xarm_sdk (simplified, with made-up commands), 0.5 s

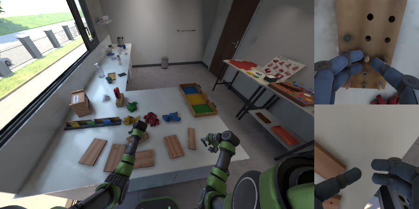R 434 -437 904, -3 -1 -100, -82 -58 3, 14, tips 0 -16 130, 12 15 130, -12 14 130. L 617 93 883, 4 0 -100, 88 47 3, 11, tips 0 15 145, 12 -14 147, -12 -14 147. Base. Head -6 43. Camera 116 -10 1710, 72 -7 -69, -10 -99 0
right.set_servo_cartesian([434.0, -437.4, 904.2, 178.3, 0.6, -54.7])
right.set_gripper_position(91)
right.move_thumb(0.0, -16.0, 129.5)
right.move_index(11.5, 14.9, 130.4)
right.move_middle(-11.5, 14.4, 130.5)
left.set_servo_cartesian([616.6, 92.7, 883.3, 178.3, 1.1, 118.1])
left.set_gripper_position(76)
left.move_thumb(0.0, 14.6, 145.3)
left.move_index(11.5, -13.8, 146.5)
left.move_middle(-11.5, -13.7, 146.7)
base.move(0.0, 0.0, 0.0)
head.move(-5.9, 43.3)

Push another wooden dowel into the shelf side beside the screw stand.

right.set_servo_cartesian([434.0, -437.2, 904.2, 178.3, 0.6, -54.7])
right.set_gripper_position(92)
right.move_index(11.5, 15.5, 130.9)
right.move_middle(-11.5, 13.9, 129.9)
left.set_servo_cartesian([616.7, 92.8, 883.0, 178.3, 1.2, 118.1])
left.set_gripper_position(0)
left.move_thumb(0.0, 9.4, 145.4)
left.move_index(11.5, -8.8, 146.7)
left.move_middle(-11.5, -6.2, 146.8)
